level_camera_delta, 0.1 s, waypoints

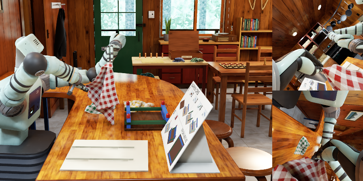R -257 436 1741, 64 61 47, -57 -3 82, 0, tips 11 44 103, 18 36 103, 4 44 107. L -133 278 1718, -7 79 -61, 9 62 78, 0, tips 9 -35 104, 17 -40 104, 1 -42 105. Base. Camera 1626, 0 24 97, 100 0 0

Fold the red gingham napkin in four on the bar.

R481482483488513513500t505525486i497485492m500486492 L503510481505497499500t507473486i498516492m503509495 B500500500
